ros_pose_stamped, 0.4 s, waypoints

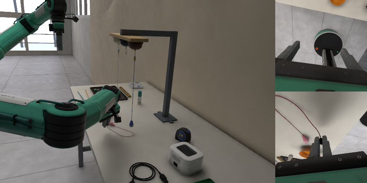R 626 -59 59, 3 45 -89, -92 -33 -20, 8. L 448 224 400, 0 0 -100, 0 -100 0, 110. Camera 386 -972 548, 38 87 -32, 92 -39 5
right_pose: {position: {x: 0.6259, y: -0.0588, z: 0.0585}, orientation: {x: -0.806, y: 0.544, z: 0.117, w: 0.200}}
right_gripper: {position: 0.0080}
left_pose: {position: {x: 0.4480, y: 0.2243, z: 0.3997}, orientation: {x: 1.000, y: 0.001, z: -0.001, w: 0.002}}
left_gripper: {position: 0.1100}

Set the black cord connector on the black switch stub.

right_pose: {position: {x: 0.6243, y: -0.0502, z: 0.0941}, orientation: {x: -0.692, y: 0.585, z: 0.213, w: 0.365}}
right_gripper: {position: 0.0002}
left_pose: {position: {x: 0.4480, y: 0.2241, z: 0.3997}, orientation: {x: 1.000, y: 0.001, z: 0.000, w: 0.001}}
